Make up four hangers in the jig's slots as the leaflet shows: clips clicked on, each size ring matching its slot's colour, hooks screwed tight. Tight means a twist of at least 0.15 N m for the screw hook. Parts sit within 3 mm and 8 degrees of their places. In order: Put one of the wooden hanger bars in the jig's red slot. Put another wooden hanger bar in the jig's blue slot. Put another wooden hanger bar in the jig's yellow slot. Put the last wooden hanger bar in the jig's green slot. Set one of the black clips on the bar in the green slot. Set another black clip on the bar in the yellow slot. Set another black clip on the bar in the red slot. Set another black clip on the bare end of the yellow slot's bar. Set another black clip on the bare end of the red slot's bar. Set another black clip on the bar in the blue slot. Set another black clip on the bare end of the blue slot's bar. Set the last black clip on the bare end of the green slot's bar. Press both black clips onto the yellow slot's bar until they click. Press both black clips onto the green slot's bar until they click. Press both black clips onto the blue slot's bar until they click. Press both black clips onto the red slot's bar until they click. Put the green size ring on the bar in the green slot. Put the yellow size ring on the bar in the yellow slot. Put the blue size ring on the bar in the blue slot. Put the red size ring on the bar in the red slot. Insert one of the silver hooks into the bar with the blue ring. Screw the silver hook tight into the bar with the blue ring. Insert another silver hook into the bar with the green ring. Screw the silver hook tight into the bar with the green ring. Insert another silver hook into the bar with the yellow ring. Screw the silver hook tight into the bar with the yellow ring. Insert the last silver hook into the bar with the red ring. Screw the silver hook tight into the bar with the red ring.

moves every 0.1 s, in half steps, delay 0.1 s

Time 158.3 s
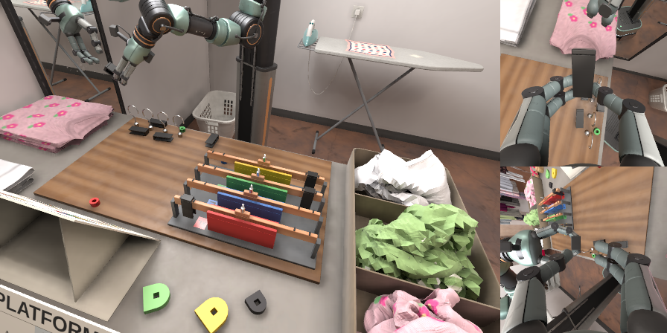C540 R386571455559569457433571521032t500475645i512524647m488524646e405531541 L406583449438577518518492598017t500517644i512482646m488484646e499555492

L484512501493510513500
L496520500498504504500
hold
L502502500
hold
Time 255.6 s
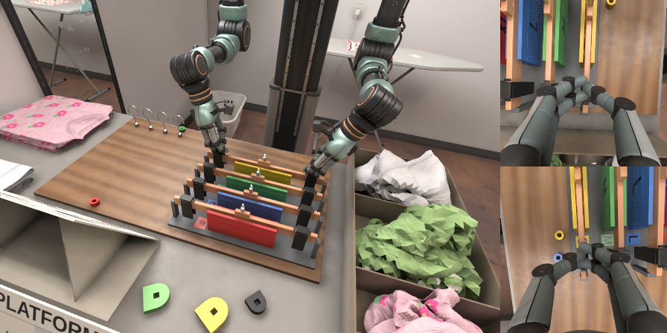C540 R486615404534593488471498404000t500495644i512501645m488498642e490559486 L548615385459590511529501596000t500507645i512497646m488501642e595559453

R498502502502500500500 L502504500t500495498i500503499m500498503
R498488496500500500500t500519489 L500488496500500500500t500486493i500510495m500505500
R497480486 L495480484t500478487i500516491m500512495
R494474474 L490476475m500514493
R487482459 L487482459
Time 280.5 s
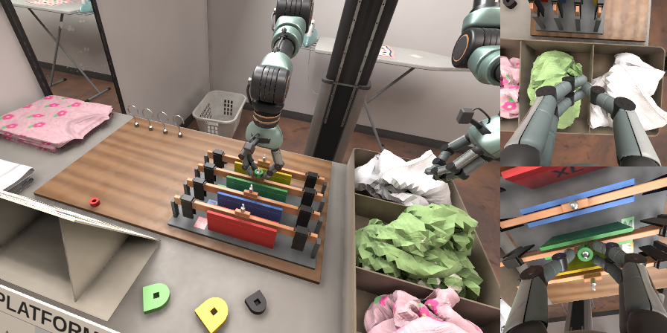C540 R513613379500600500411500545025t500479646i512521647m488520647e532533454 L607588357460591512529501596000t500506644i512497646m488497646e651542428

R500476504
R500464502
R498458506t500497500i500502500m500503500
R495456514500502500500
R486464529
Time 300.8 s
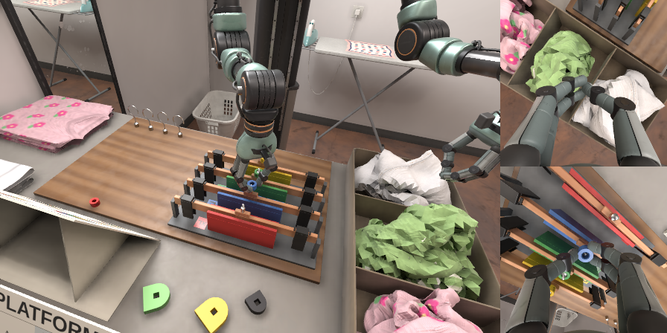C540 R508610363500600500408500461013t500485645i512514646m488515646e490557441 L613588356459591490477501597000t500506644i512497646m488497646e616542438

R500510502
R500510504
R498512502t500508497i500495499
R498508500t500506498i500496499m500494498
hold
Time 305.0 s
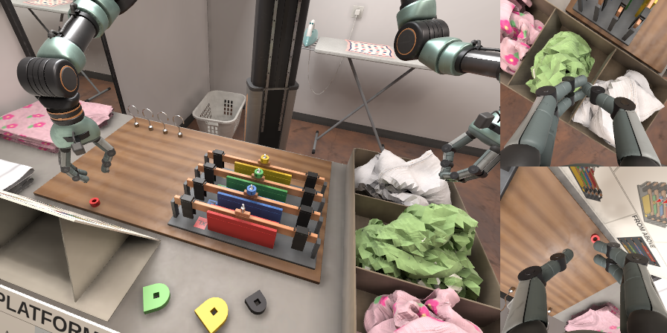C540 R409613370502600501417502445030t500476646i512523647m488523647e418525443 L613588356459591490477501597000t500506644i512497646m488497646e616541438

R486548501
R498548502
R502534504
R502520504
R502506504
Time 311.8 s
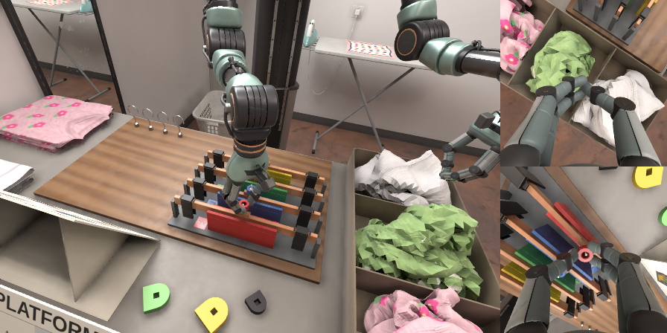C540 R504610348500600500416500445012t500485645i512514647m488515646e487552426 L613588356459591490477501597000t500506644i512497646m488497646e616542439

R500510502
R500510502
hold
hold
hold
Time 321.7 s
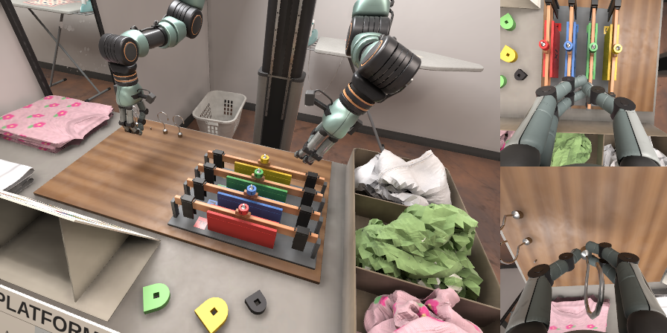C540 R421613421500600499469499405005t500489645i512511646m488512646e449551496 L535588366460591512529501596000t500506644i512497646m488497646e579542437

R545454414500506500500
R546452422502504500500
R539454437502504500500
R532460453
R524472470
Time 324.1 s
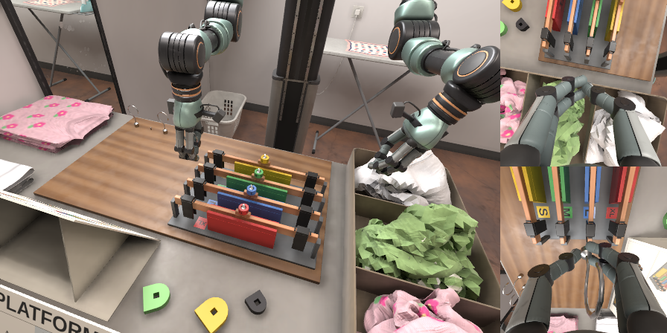C540 R477600376500600501479501402005t500489645i512511646m488512646e488543455 L582589360458591506514500599000t500506644i512497646m488497646e614542437

B503537535
B502522522
hold
hold
Rt500508497i500494498m500493497
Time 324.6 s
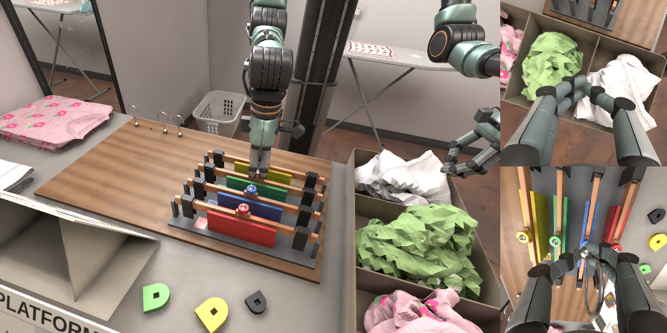C540 R510600365500600501490500400005t500489645i512511646m488512646e511543445 L617589361457590501503501600000t500506644i512497646m488497646e638542440

hold
R512496501
hold
hold
hold
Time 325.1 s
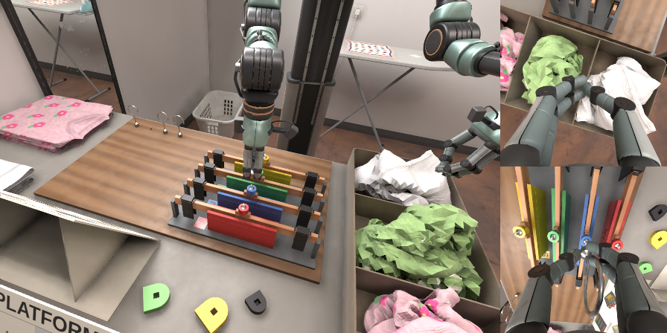C540 R508600365500600500490500400006t500489645i512511646m488512646e511543445 L614588361458591501503500600000t500506644i512497646m488497646e638542440

Rt500507497
hold
R498498502500498500500
R500496500500490500500
R500500500498486500500
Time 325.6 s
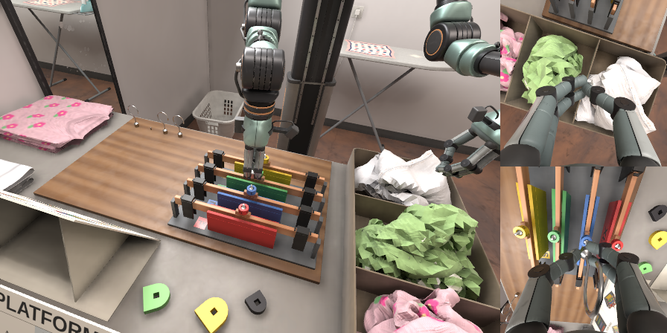C540 R508600365501600501491501400006t500489645i512511646m488512646e511542445 L614588361458591501503501600000t500506644i512497646m488497646e638542440

R498514500498486500500
R498524502500490500500
R498520502
R500512502
R500504502
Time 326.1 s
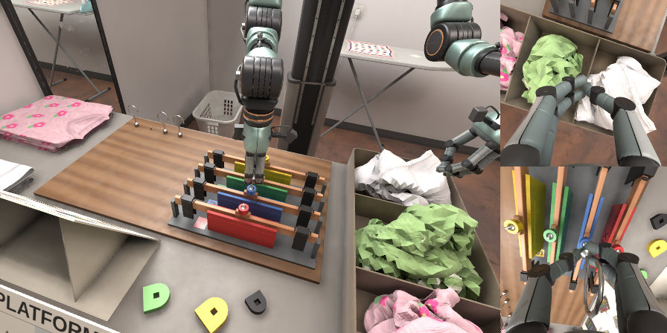C540 R507604364500600500501500400006t500489645i512511646m488512646e511542444 L614588361458591501503501600000t500506644i512497646m488497646e638542440

hold
R500498504
hold
hold
R500504504
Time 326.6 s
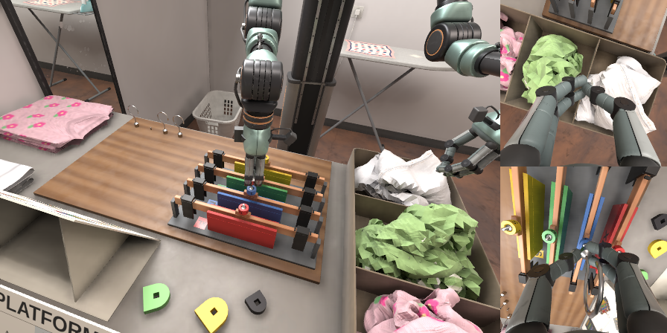C540 R508605364500600500501500400006t500489645i512511646m488512646e511542444 L614588361458591501503501600000t500506644i512497646m488497646e638542440

R500510504498498500500
R500512504
R500510502
R500508502
R500506502
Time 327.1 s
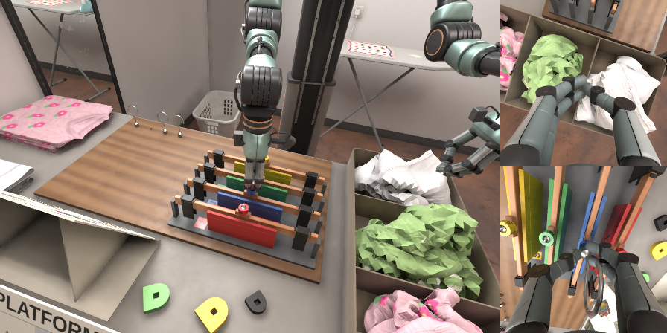C540 R508608364500600499501499400006t500489645i512511646m488512646e511543445 L614588361458591501503501600000t500506644i512497646m488497646e638542440

hold
hold
R500500504502518502500t500508497
R502500504502540502500
R502500504500568500500t500509496i500493497m500492497
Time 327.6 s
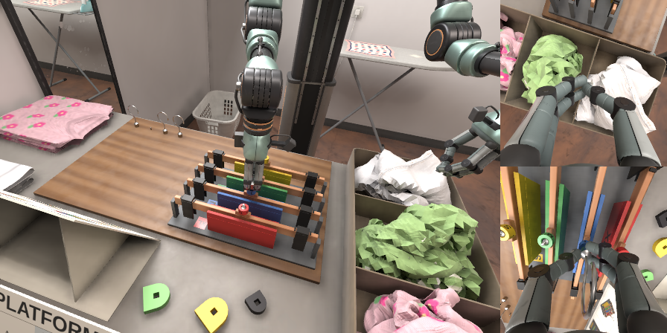C540 R508609364500600500492500400006t500489645i512511646m488512646e511542444 L614588361458591501503501600000t500506644i512497646m488497646e638542440

R504500504500592500500t500511495i500492497m500491496
R502500502500604500500t500512495i500491497m500490496
R502500502500606500500t500513494
R502498500498608500500m500490496
R502498500498606500500i500491496
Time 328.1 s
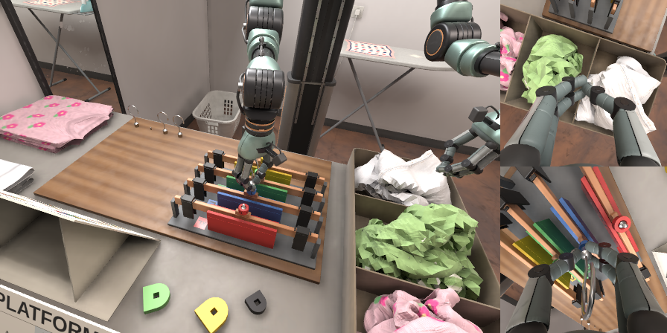C540 R508609364499600500418500443005t500489645i512511646m488512645e511542444 L614588361458591501503501600000t500506644i512497646m488497646e638542440

R500498500500608500500t500510496i500492497m500491497
R500498500500604498500t500508497i500494498m500493498
R500498500498604500500
R498498500500606500500m500493497
R498498500500608500500
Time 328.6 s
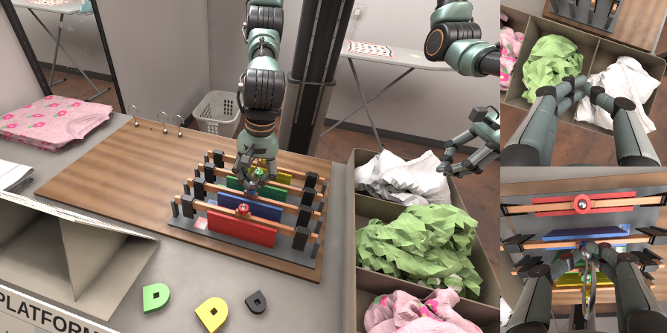C540 R508609363499600500408499539005t500489645i512511646m488512646e512541443 L614588361458591501503501600000t500506644i512497646m488497646e638542440

R496498500500608500500t500507497i500496498m500494498
R496498500498608500500t500502499i500499499m500498499
R496498500498600500500t500499500i500501500m500501500
R498498502500560500500t500498500i500502500m500502500
R498498502500522500500t500497500i500503500m500503500
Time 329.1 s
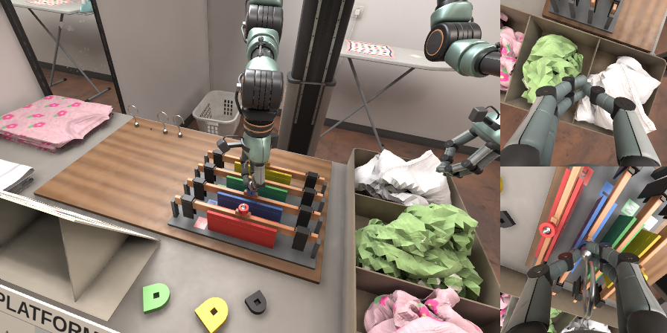C540 R508609363500600500478500598008t500487645i512511646m488513646e511541443 L614588361458591501503501600000t500506644i512497646m488497646e638542440

Rt500496500i500505500m500504500
hold
R500498504t500497500i500504500m500501500
Ri500502500
R502496504500474500500
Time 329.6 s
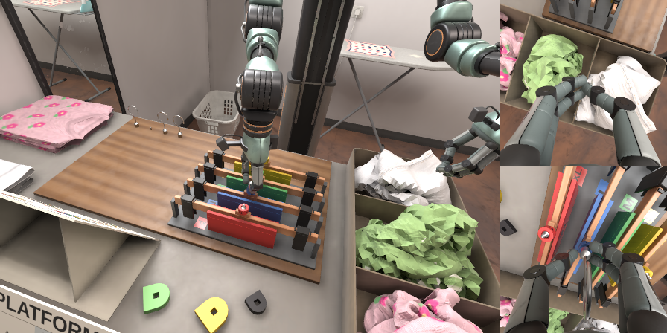C540 R508609363500600500482500598017t500483645i512517646m488517646e511541442 L614588361458591501503500600000t500506644i512497646m488497646e638542440

R502496504500428500500t500499500
R502496504500398500500m500500501
R502496504500390500500
R502498504500388500500
R500498504502386500500
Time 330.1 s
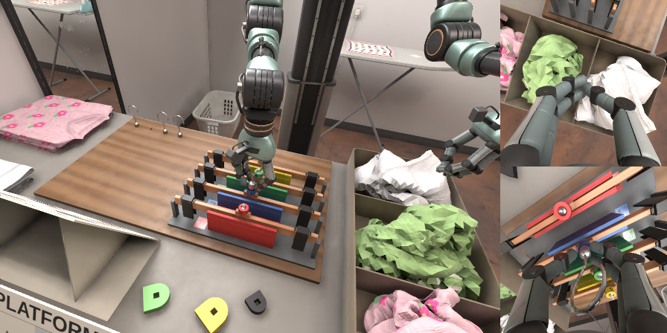C540 R508609363500600500418500558019t500482645i512517646m488517647e511541443 L614588361458591501503501600000t500506644i512497646m488497646e638542440

R500498504502386500500
R500496504500386498500
R500498506500386498500
R498498504500386500500
R498498504500388500500
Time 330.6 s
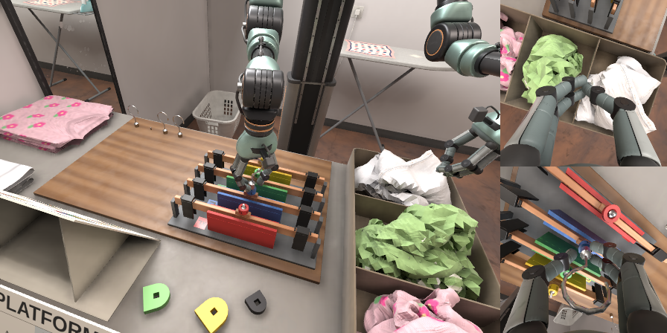C540 R508609364500600501410500456019t500482645i512517646m488517647e511541443 L614588361458591501503501600000t500506644i512497646m488497646e638542440

R498498504500386498500
R498498504500384498500
R498498504500388500500
R498498504500386500500
R498498502500386500500
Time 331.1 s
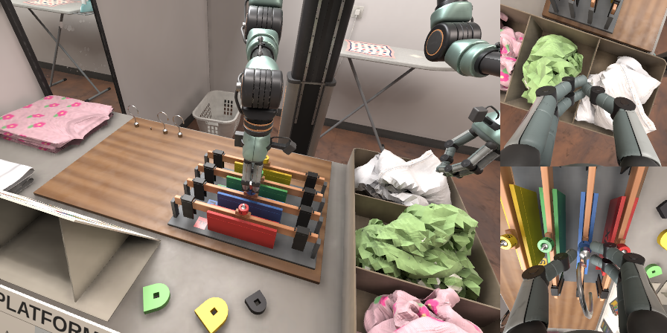C540 R508609364500600501495501400019t500482645i512517646m488517647e511542443 L614588361458591501503501600000t500506644i512497646m488497646e638542440

R496498502500386500500
R498496502500388500500
R498496502500388500500
R500498500500386498500
R500498500500388498500
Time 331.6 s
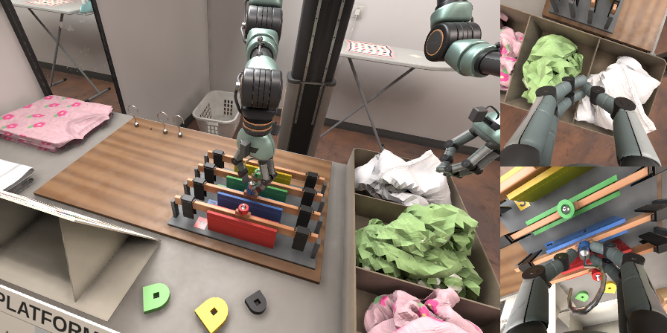C540 R507609364500600501591500458019t500482645i512517646m488517647e511541443 L614588361458591501503501600000t500506644i512497646m488497646e638542440

R500498500500388500500
R500498500500386500500
R500496502500386500500t500505500i500496500m500494500
R500496502498388500500
R502498502500388500500t500505500i500496500m500494499
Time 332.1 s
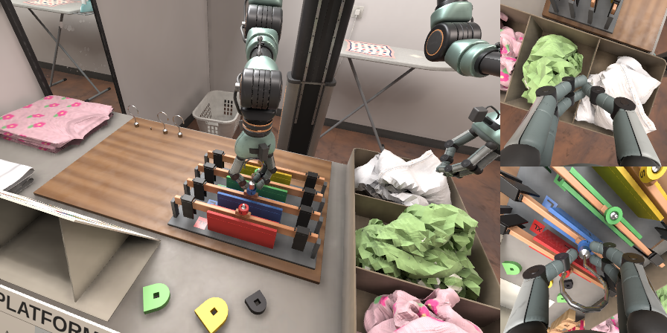C540 R507609363500600501587500550014t500484645i512516646m488515647e511541442 L614588361458591501503501600000t500506644i512497646m488497646e638542440

R502498500500388500500t500505500i500496500m500494499
R500498500500400500500t500500499i500498500m500494500
R500498502500444500500t500502499m500499499
R498498502500498500500t500509496i500494497m500496497
R498498504500554500500t500514494i500490496m500494496
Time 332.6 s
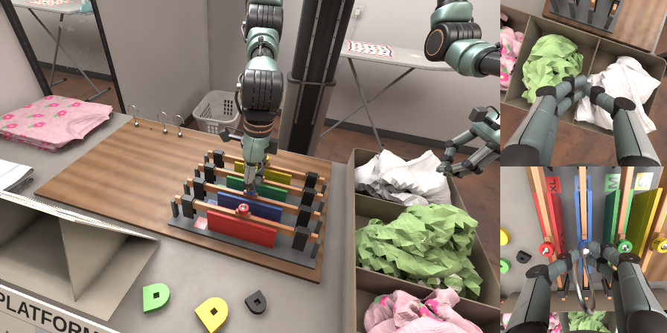C540 R508609363500600501528500596008t500486645i512513647m488509646e511541442 L614588361458591501503501600000t500506644i512497646m488497646e638542440

R496496504500596500500m500493497
R496496504498612500500t500511495
R498496504498614500500t500510496i500490496
R500498506500612500500
R500498504500614500500
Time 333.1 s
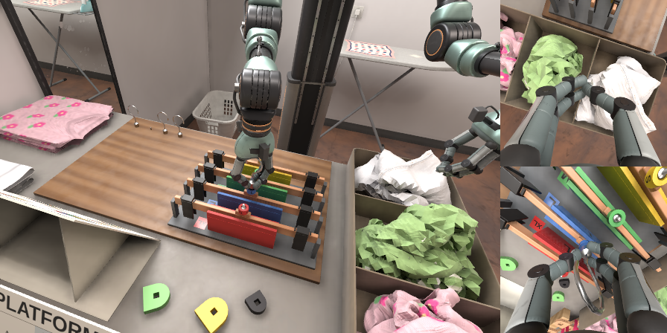C540 R507609363500600500593500537003t500489644i512513646m488507645e511541443 L614588361458591501503501600000t500506644i512497646m488497646e638542440

R500498504500614500500
R500496506500612500500m500496499
R502496506500612500500
R502498506500614500500
R502498506500614500500
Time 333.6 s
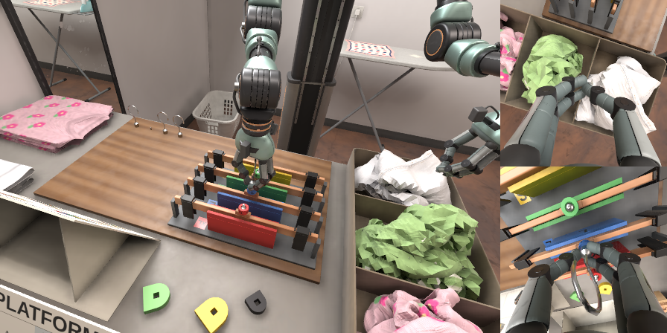C540 R507609364500600500578500437004t500489645i512513646m488507645e510542443 L614588361458591501503500600000t500506644i512497646m488497646e638542440

R504498504500614500500
R504498504500612500500
R504498502500612500500
R504498502500612500500t500513494i500488495m500494497
R504498502500614500500t500511495i500489496m500495498
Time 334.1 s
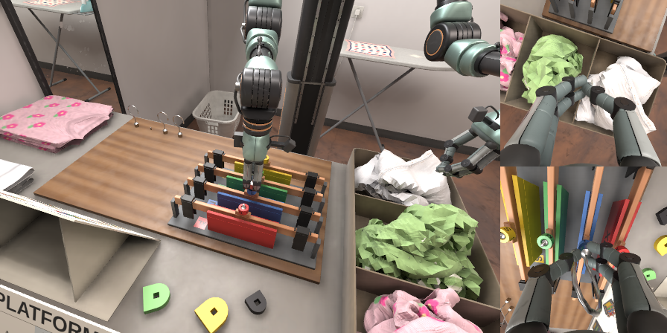C540 R508609364500600500472500404003t500489645i512513646m488507645e511542444 L614588361458591501503501600000t500506644i512497646m488497646e638542440

R504498502500614500500t500513493i500487494m500493497
R504498502500612500500t500515493i500485494m500492497
R502498500500614500500t500510496i500489496m500496499
R500498500500614500500t500509496
R500498500500614500500
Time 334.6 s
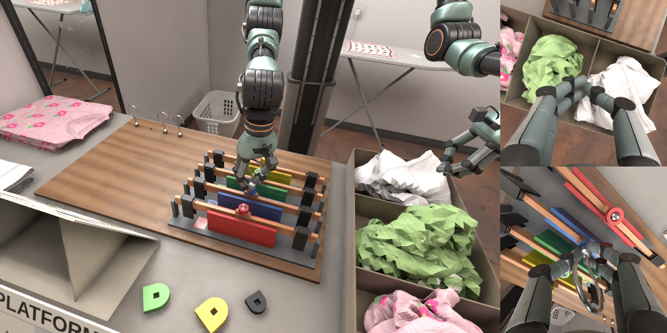C540 R508609364500600500405500468003t500490645i512513646m488507645e511542443 L614588361458591501503501600000t500506644i512497646m488497646e638542440

R500498500500614502500i500489495
R500496500500614502500
R498496500500612500500
R498498500500614500500t500507497i500492497m500498499
R496498500500612500500t500502499i500497499m500499500
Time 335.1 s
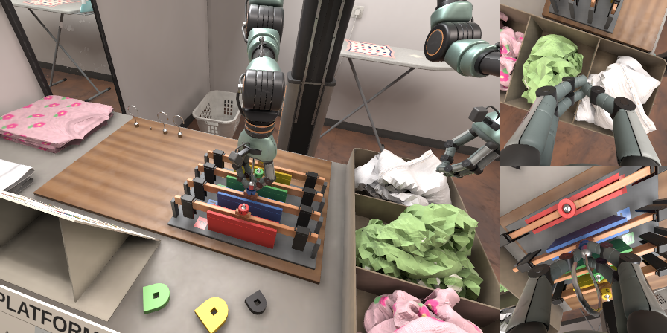C540 R508609363500600501434499575003t500489645i512513646m488507646e511541442 L614588361458591501503501600000t500506644i512497646m488497646e638542440

R496496502498606500500t500499500i500501500m500501500
R498496502498570500500t500498500i500502500m500502500
R498498504500528500500t500497500i500503500m500504500
Rt500496500i500505500m500504500
Rt500495500i500505500m500509500
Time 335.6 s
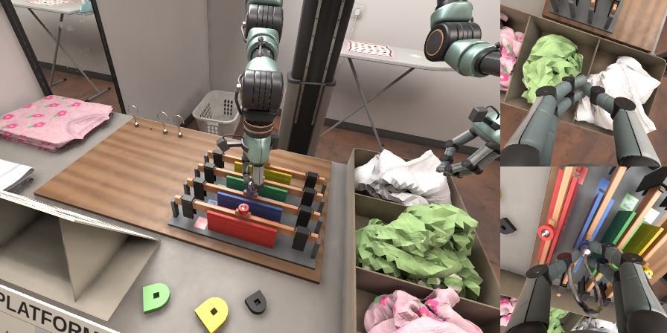C540 R508609363500600500481500598009t500486645i512516646m488509646e511541442 L614588361458591501503501600000t500506644i512497646m488497646e638542440

Ri500503500m500510501
R500498502500482500500i500499500
R500496502500438500500m500503500
R500496504500402500500i500499500m500500501
R500496504500388500500m500499500
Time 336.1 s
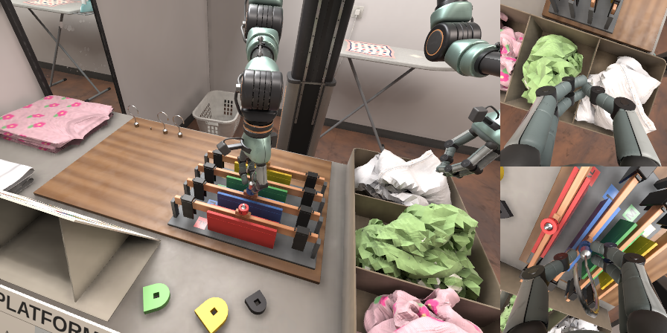C540 R508609363500600500443500582019t500482645i512517646m488518646e511541442 L614588361458591501503501600000t500506644i512497646m488497646e638542440

R502498506500388500500
R502498504500388500500
R500498504500388498500
R500496504500388498500
R498498506500386500500
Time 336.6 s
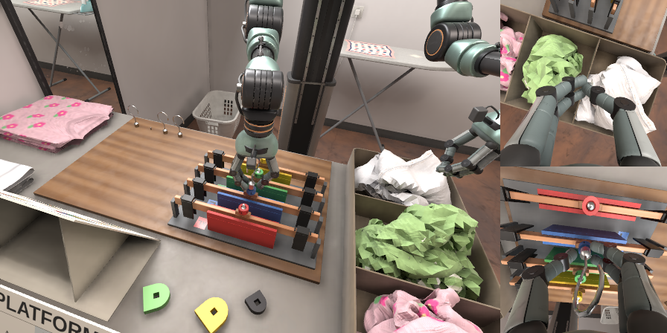C540 R508609363500600500400500501019t500482645i512518646m488518646e511541443 L614588361458591501503501600000t500506644i512497646m488497646e638542440

R498498504500386500500
R498498504500388500500
R498498504500388500500
R498498504500386500500
R498496504500386498500
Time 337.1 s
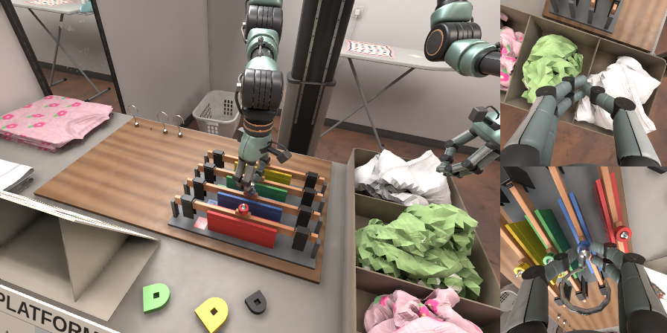C540 R508609364500600500451500413019t500482645i512518646m488518646e511541443 L614588361458591501503501600000t500506644i512497646m488497646e638542440

R498498504500388498500
R498498502500388500500
R498498502500386500500
R498498502500388500500
R498498502500386500500
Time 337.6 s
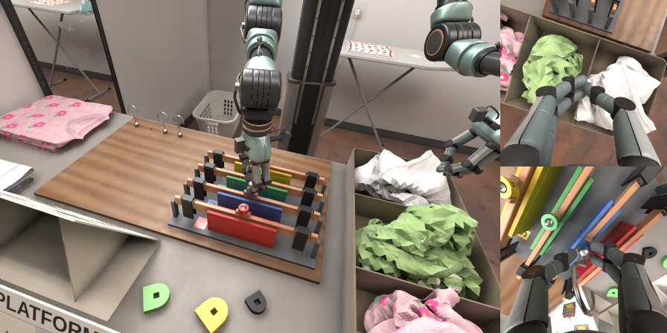C540 R507609364500600500562500422019t500482645i512518646m488518646e510541443 L614588361458591501503501600000t500506644i512497646m488497646e638542440

R500496500500388500500
R500496500500386500500
R500498500500386500500
R500498500500386500500
R500498502500388500500t500504500i500496500m500496500
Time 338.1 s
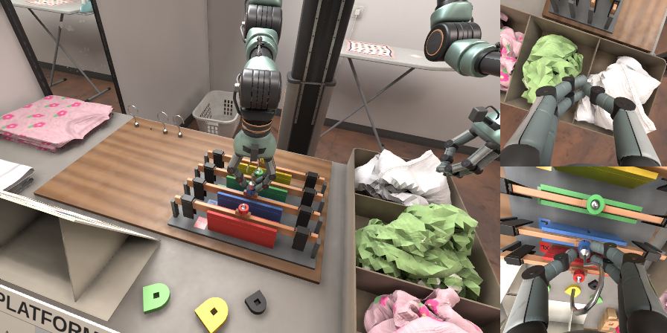C540 R507609363500600500599500516019t500482645i512518646m488518646e511541442 L614588361458591501503501600000t500506644i512497646m488497646e638542440

R500498502500386500500
R502498502500384500500t500504500i500496500m500496500
R502496500500386498500t500504500i500496500m500495500
R500498500500394498500t500504500i500496500
R500498500500436500500t500499500i500501500m500495500
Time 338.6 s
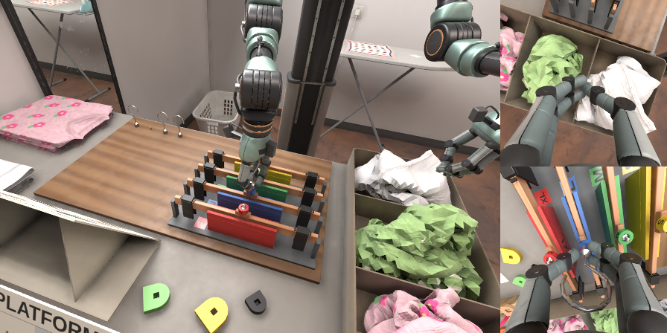C540 R507609363500600500544499590010t500486645i512513646m488513647e511541442 L614588361458591501503501600000t500506644i512497646m488497646e638542440

R500498502500486500500t500503499i500498499m500498499
R498498504500544500500t500510496i500493497m500494497
R496498504500590502500t500517492i500487495m500490495
R498498504498608502500t500517492i500487495m500488495
R498496504498612500500t500515493
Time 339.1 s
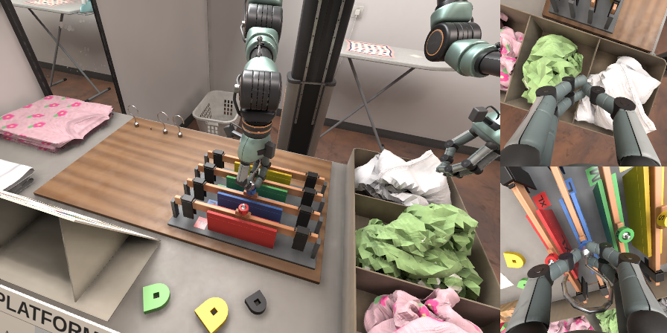C540 R507609363500600500573500568005t500489644i512511646m488510646e511541442 L614588361458591501503500600000t500506644i512497646m488497646e638542440

R498496506500614500500t500510496i500491497m500492497
R498496506500616500500
R500498504500612500500
R500498504500614500500t500511495
R500496504500614500500
